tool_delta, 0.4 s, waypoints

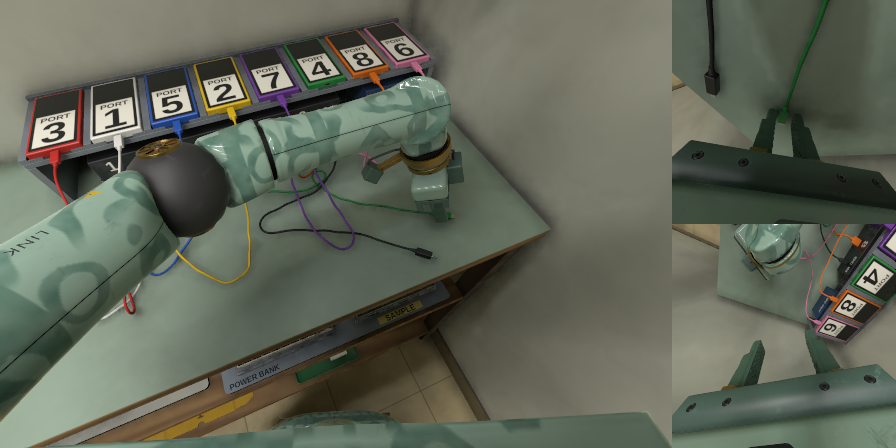R 163 113 404, 14 97 22, -85 0 53, 55. L 183 445 317, 40 92 -8, 18 1 98, 21. Base. Head -3 57. Camera 1285, 0 84 54, 100 0 0

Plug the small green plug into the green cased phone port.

R501500500 L500500510499500501500 B500500500 E500500
